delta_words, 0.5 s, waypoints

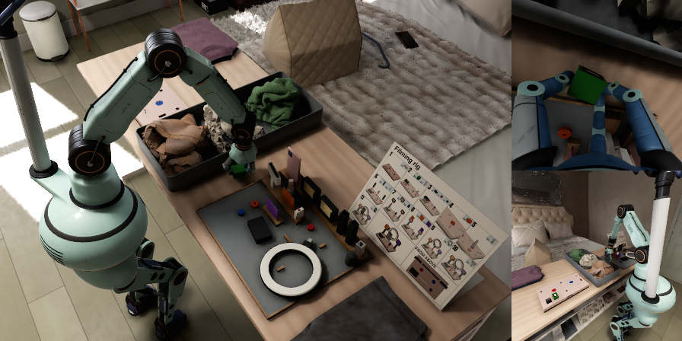R -54 1251 1151, -4 98 17, 95 -1 31, 30, tips 0 -44 147, 8 10 148, -7 10 147. Base. Camera 2098, 0 74 67, 100 1 0

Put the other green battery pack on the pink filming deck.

R left 2 up 13 near 4 tipaway 0 close 16t500520495i495490496m505489496
